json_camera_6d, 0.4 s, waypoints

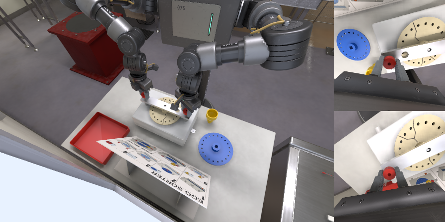R -113 -82 795, 6 54 84, 74 54 -40, 31. L 90 2 728, 6 54 84, -59 -66 47, 30. Base. Camera 787, -6 -54 -84
{"right": {"position": [-0.113, -0.082, 0.795], "rotation": [0.671, -0.643, 0.370, 0.739, 0.539, -0.403], "gripper": 0.031}, "left": {"position": [0.090, 0.002, 0.728], "rotation": [-0.804, 0.524, -0.280, -0.591, -0.658, 0.466], "gripper": 0.030}, "base": [0.000, 0.000, 0.000]}

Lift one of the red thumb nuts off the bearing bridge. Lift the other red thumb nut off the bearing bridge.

{"right": {"position": [-0.093, -0.128, 0.808], "rotation": [0.672, -0.642, 0.369, 0.739, 0.540, -0.403], "gripper": 0.021}, "left": {"position": [0.116, -0.042, 0.739], "rotation": [-0.891, 0.408, -0.200, -0.451, -0.736, 0.506], "gripper": 0.021}, "base": [0.000, 0.000, 0.000]}
